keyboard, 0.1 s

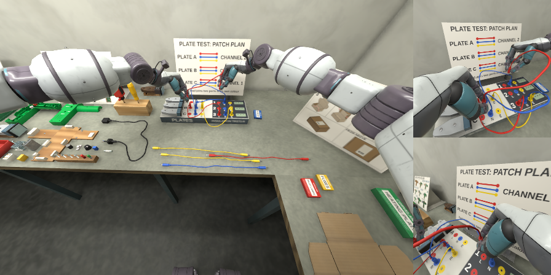R 81 410 710, -55 82 -18, -31 0 95, 0, tips 21 44 152, 24 70 154, 9 55 79. L -104 410 603, 52 85 -8, -9 -4 -100, 0, tips 23 -43 153, 26 -69 155, 9 -56 78. Base. Camera 1352, 0 78 63, 100 0 0

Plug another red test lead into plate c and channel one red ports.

-
